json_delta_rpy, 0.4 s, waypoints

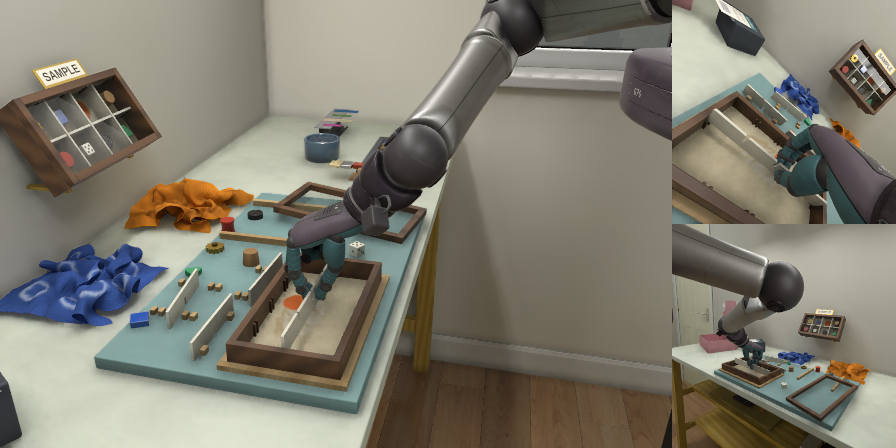R 528 -106 877, 4 -10 -99, 93 -36 7, 0, tips 15 39 124, 23 54 125, 7 53 126, -10 43 56, -22 42 51. Base. Camera 603 631 1309, -13 -90 -41, -99 14 -1

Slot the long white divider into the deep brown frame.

{"arm": {"position": {"x": -1.6, "y": 0.2, "z": -2.7}, "rotation": {"roll": -0.1, "pitch": -0.2, "yaw": 0.0}, "thumb": {"thumb_x": 2.4, "thumb_y": 12.6, "thumb_z": -4.2}, "index": {"index_x": -0.1, "index_y": -4.5, "index_z": -1.2}, "middle": {"middle_x": -1.0, "middle_y": -6.8, "middle_z": -3.4}, "ring": {"ring_x": -0.4, "ring_y": -0.5, "ring_z": -0.2}, "little": {"little_x": 0.4, "little_y": 0.0, "little_z": -0.1}}, "base": {"forward": 0.1, "left": -0.2, "turn_left": 0.0}}
